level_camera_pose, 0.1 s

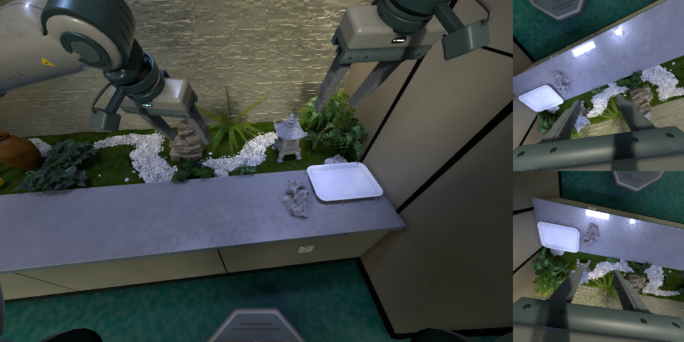R 172 188 372, -6 91 42, -99 0 -15, 69. L -167 278 373, 7 91 42, -99 0 16, 82. Base. Head 0 47. Camera 1506, 0 73 68, 100 0 0
R543547343494591542401500485069 L458569343507591542401500516082 B500500500 E500500

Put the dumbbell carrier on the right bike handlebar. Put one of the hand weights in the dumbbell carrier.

B461474486
